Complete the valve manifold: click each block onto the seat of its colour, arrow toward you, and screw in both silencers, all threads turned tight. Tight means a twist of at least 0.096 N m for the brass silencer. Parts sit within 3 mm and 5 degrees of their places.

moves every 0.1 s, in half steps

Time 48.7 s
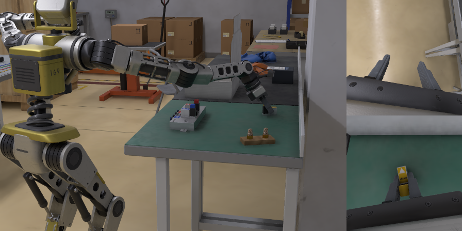C516 R599634728556583502503500400017e508585687 L396589805526586543585500447064e311547795

hold
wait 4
R500474500
R497444500500498500500
R482422500500490500500
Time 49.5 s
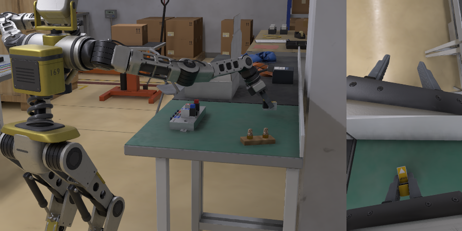C516 R598627728556583503505500400017e509584685 L396589805526587543585500447064e311547795

R464422498500478500500
R456442499500468500500
R453464502500462500500
R456480504500460500500
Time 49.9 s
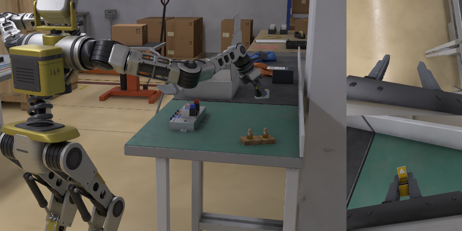C516 R589615729554582516528500404017e510583670 L396589805526587543585500447064e311547795

R460488503499460502500
R463492503499460502500
R465496501500458500500
R466496502502458501500
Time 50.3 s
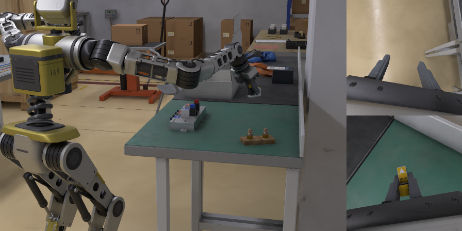C516 R582614729548583529552499415017e510581659 L396589805526587543585500447064e311547795

R467496501502460501500
R466498502500460500500
R466498502500460500500
R466498502500460500500
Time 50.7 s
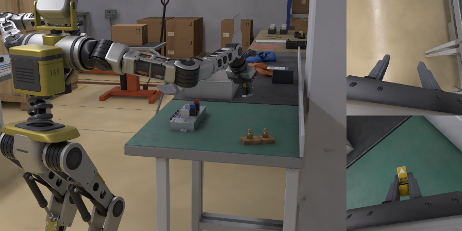C516 R575613730537583542575500434017e508579652 L396589805526586543585500447064e311547795

R465498501500460500500
R466500500500460500500
R466500500500460500500
R464500498499460502500
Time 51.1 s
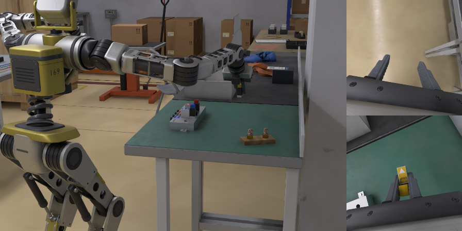C516 R567613730522583552593500462017e508577648 L396589805526586543585500447064e311547795

R463500500499460502500
R464500498500460500500
R464500498500460500500
R464498498500460500500
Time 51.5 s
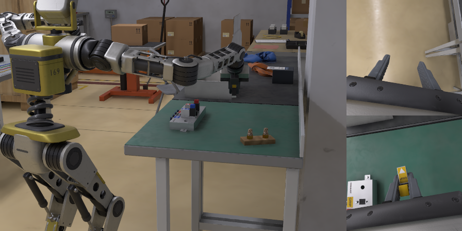C516 R560613730507583556599500487017e507576647 L396589805526586543585500447064e311547795

R464500498500460500500
R464500498500460500500
R463500497500460500500
R464500495500460500500
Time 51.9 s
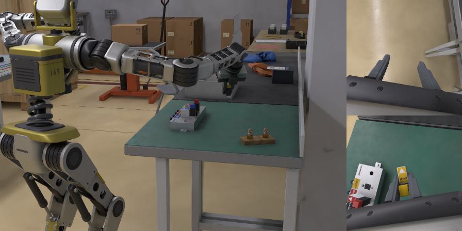C516 R551613729489583555598500521017e507577648 L396589805526586543585500447064e311547795

R466500497500460500500
R466498497500460500500
R464500495500460500500
R466500494500460500500
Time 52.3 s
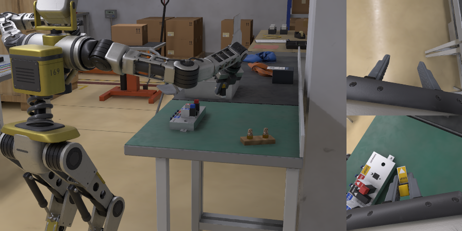C516 R544614728473583549587500549017e508579651 L396589805526586543585500447064e311547795

R466500494499460502500
R464500495499460502500
R466502494500460500500
R464502493500460500500
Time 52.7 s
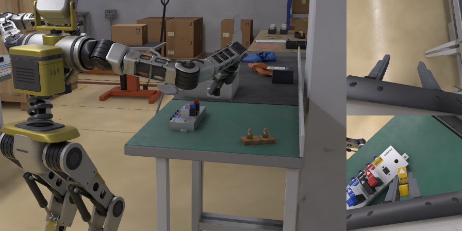C516 R536614727460583539569500572017e509580655 L396589805526586543585500447064e311547795

R464502493500460500500
R464504493500460500500
R461504493500462500500
R457506492500462500500
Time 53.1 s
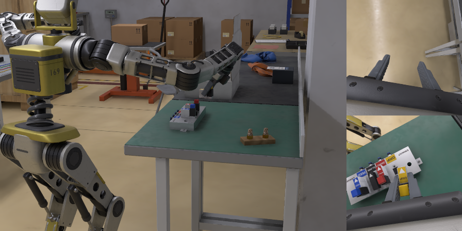C516 R528614726450583526546500589017e509582658 L396589805526586543585500447064e311547795

R454512492500464500500
R454520492500470500500
R456526493500476500500
R470528495499486502500
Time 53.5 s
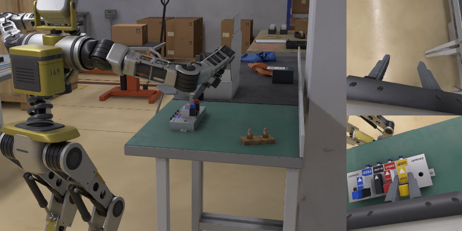C516 R519619724446583515526500597017e509583657 L396589805526586543585500447064e311547795

R483528498499494502500
R493518499500498500500
hold
hold
